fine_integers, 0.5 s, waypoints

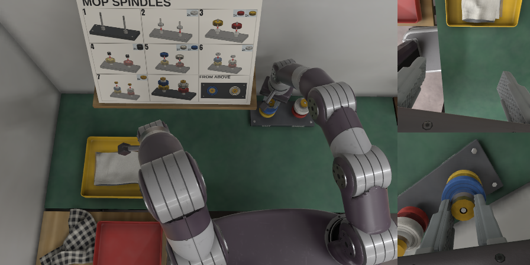R 548 -104 117, 0 0 -100, 48 88 0, 28. L 307 266 309, -1 0 -100, 96 -27 -1, 93. Base. Camera 55 184 1287, 32 -2 -95, -8 -100 -1
54844,-10385,11658,7834,30413,-51,2835,30696,26575,30943,-24977,-19022,106,9270,0,0,0

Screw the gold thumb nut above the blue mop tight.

54752,-10243,11665,7852,30416,-56,3992,30660,26621,30940,-24970,-19018,99,9270,6,-11,-1
